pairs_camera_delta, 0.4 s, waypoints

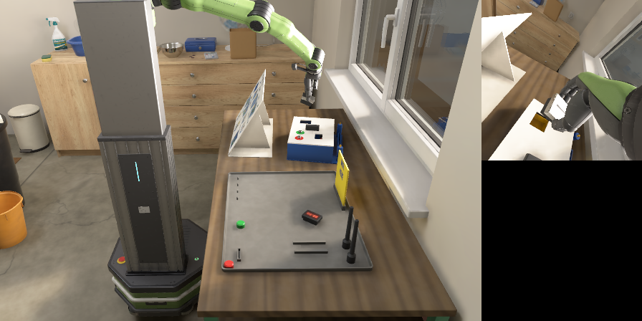R 301 -288 1741, 1 87 50, 18 -49 85, 45, tips 15 17 124, 24 77 125, 7 76 125, -10 42 56. Base. Camera 825, -2 -87 -49

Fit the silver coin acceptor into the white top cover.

position x=+2 y=+48 z=+28 rotation rx=-1.4 ry=+6.9 rz=-11.7 grip=-14 thumb thumb_x=+1 thumb_y=+21 thumb_z=-4 index index_x=-1 index_y=-10 index_z=-2 middle middle_x=+0 middle_y=-11 middle_z=-3 ring ring_x=+0 ring_y=+0 ring_z=+0 | base forward=+0 left=+0 turn_left=+0.0
